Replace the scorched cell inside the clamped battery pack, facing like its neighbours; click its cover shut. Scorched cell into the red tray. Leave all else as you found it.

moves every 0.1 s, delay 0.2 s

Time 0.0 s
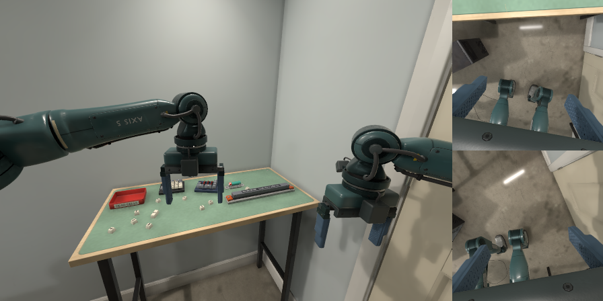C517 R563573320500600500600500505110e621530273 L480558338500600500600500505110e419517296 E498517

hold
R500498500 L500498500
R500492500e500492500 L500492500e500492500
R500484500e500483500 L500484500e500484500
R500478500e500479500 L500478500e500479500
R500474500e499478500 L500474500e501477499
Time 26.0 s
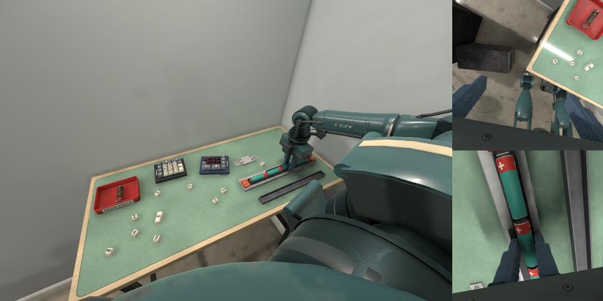C541 R560620365500600500543500410025e607544309 L399549272500600500577500564110e380512202 E461541

R499499500
R500491500
R500483500
R500487500
hold
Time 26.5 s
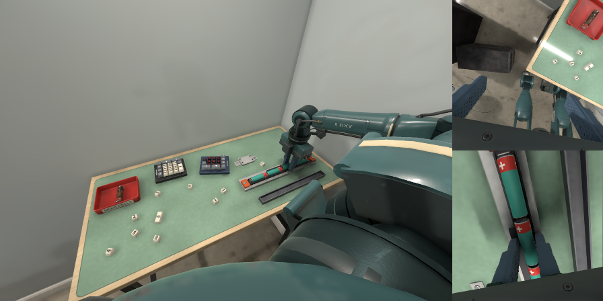C541 R560618365500600500543500410023e607544309 L399549272500600500577500564110e380512202 E461541

R501500500
R501500500500500500477
hold
hold
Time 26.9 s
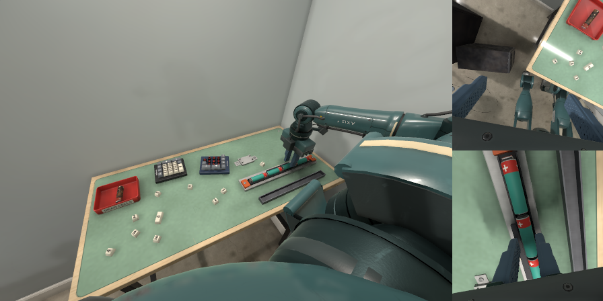C541 R560615365500600500543500410023e607545308 L399549272500600500577500564110e380512202 E461541

hold
hold
hold
R500501500
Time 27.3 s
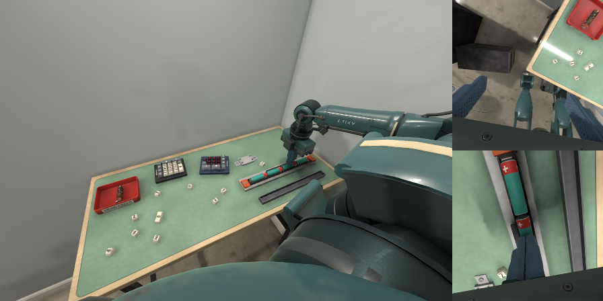C541 R560615365500600500543500410000e608545308 L399549272500600500577500564110e380512202 E461541

R500506500
R500510500
R500512500e499503501
R500513499
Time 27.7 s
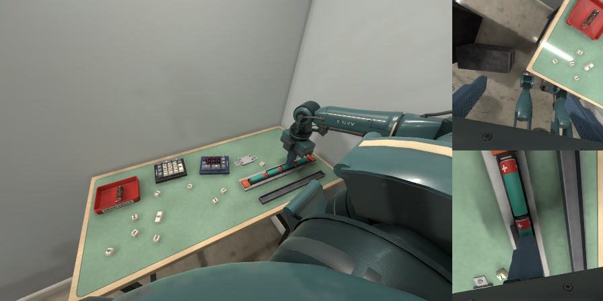C541 R560617365500600500543500410000e607544309 L399549272500600500577500564110e380512202 E461541

R500513499
hold
hold
hold
R500502497
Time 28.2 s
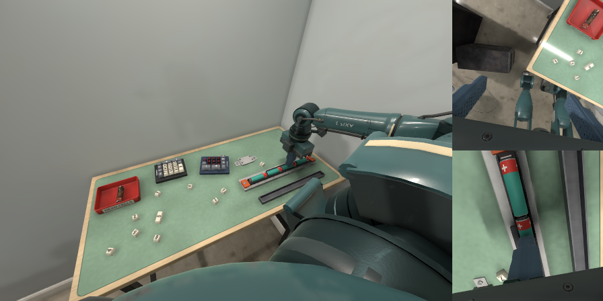C540 R560617366500600501543501410000e607545310 L399549272500600501577499564110e380512203 E461541

R499492493499500500512
R498488482
R497489470501499500500
R498496464
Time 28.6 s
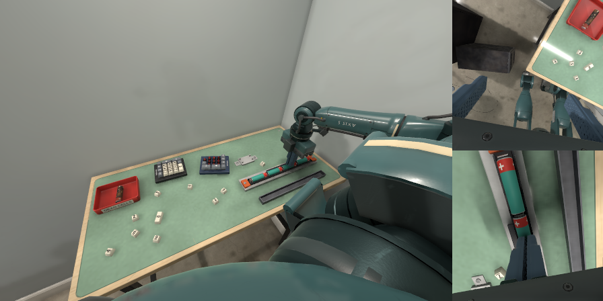C541 R559615363500600500543500410007e608545307 L399549272500600500577500564110e380512202 E461541

R498502466e509507476
R498509476
R498513486499499500500
R500510494
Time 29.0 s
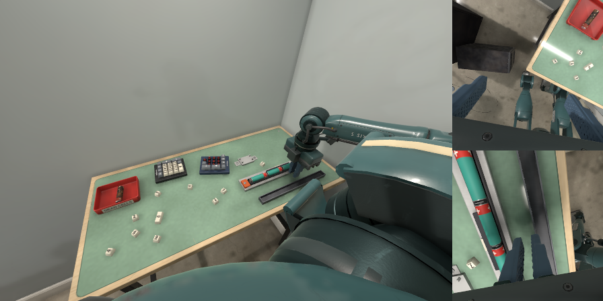C541 R558614348500600501544501410012e612548297 L399549272500600500577500564110e380512202 E461541

hold
hold
hold
R500507500
R500514500
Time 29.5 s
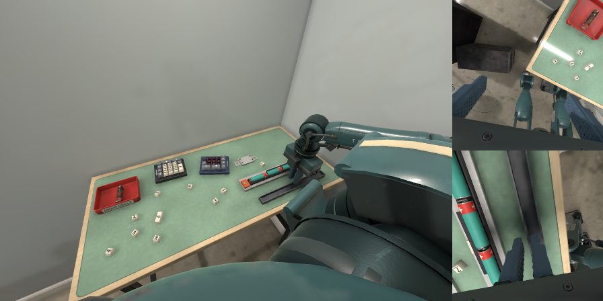C541 R558617346500600500544500410012e613548296 L399549272500600500577500564110e380512202 E461541

R500515500500501500500
R500512500
R500507500
hold
